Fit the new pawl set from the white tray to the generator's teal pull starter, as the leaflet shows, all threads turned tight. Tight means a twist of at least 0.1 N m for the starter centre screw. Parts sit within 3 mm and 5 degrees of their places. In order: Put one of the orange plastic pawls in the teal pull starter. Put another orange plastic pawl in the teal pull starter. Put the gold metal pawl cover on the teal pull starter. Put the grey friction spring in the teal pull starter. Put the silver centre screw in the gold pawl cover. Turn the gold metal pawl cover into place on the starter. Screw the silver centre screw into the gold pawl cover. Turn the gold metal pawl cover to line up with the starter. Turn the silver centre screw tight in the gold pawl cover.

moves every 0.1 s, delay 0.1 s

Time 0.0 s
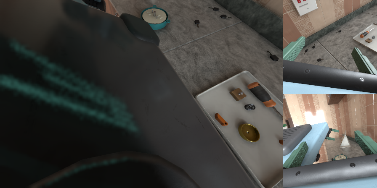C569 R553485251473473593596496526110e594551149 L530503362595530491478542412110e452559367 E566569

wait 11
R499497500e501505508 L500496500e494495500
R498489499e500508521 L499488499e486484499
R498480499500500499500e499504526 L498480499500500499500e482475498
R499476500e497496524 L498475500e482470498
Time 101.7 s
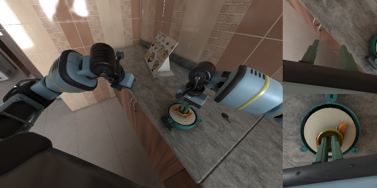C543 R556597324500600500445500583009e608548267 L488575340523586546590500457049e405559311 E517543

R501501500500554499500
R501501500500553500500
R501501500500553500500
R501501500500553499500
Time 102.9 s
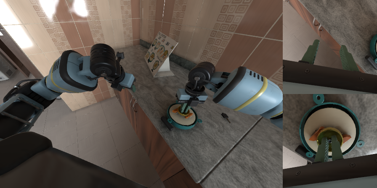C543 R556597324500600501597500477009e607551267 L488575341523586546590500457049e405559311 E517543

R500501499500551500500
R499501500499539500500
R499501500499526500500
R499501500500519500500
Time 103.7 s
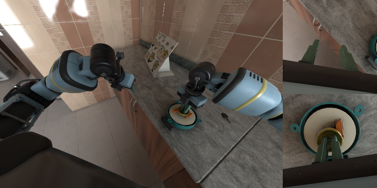C543 R556597324500600500541500409009e607552267 L488575341523586546590500457049e405559311 E517543

R499502500500545500500
R499502500500552499500
R499502500500549499500
R499502500500531500500
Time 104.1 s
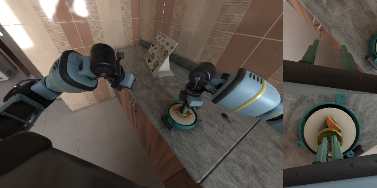C543 R556598324501600500476501403009e607554267 L488575341523586546590500457049e405559311 E517543

hold
R499502500500502500500
hold
hold
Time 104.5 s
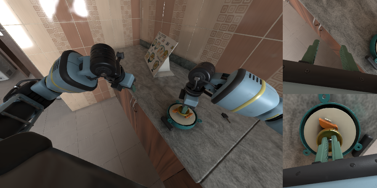C543 R556598324501600500458501409009e607554267 L488575341523586546590500457049e405559311 E517543

R500500500500500500500
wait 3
R500500500500500500510
R500500500500500500506
hold
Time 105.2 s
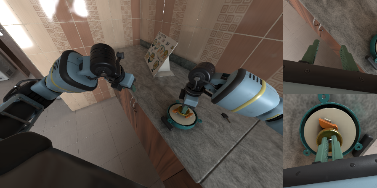C543 R556597324501600500457501410019e607554267 L488575341523586546590500457049e405559311 E517543

hold
R500500500500498500500
R500500500500481501500
R499500501500460501500
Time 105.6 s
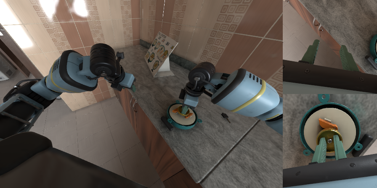C543 R556597324501600500462501408015e607554267 L488575341523586546590500457049e405559311 E517543

R499500501500449500500
R499500500500447500500
R500499500500447500500
R501499500500446500500
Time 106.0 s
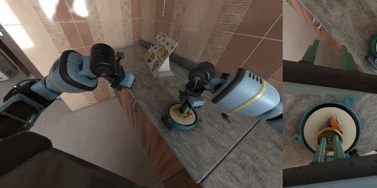C543 R556597324501600500534500406015e607553267 L488575341523586546590500457049e405559311 E517543

R500500500500446500500
R500501500500446501500
R500500500500446501500
R500500500500446500500
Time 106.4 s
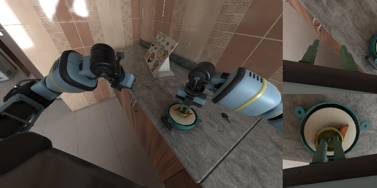C543 R556597324500600500591500459015e607552267 L488575341523586546590500457049e405559311 E517543

R500500500500446500500
R500500500500446500500
R500500500500446500500
R500500500500447501500
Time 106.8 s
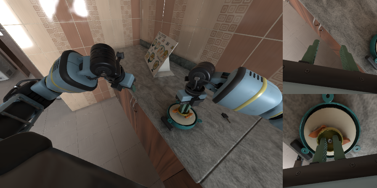C543 R556597324501600500593499537015e607551267 L488575341523586546590500457049e405559311 E517543

R500500500500447501500
R500500500500446500500
R500500500500446500500
R500500500500446500500
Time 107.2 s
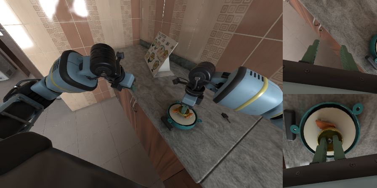C543 R556597324501600500539499592015e607550267 L488575341523586546590500457049e405559311 E517543

R500500500500447500500e501494500
R500500500500446501500
R500499500499446501500
R500500500499447500500
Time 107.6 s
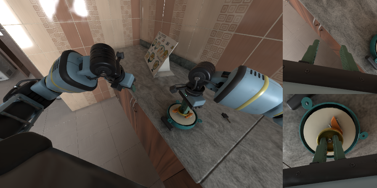C543 R556597324500600500461500592015e608548267 L488575341523586546590500457049e405559311 E517543

R500500500500447500500
R500500500500446500500
R500500500500446501500
R500500500500446501500
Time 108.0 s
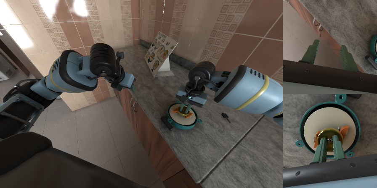C543 R556597324501600500407501536015e608548267 L488575341523586546590500457049e405559311 E517543

R500500500500446500500
R500500500500448500500
R500500500500464500500
R500500500
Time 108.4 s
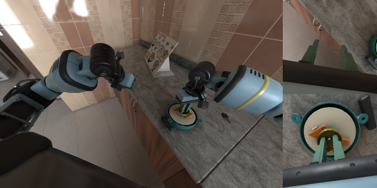C543 R556597324501600500407500462015e608548267 L488575341523586546590500457049e405559311 E517543

R500500500500497500500
hold
hold
R500500500500501500485
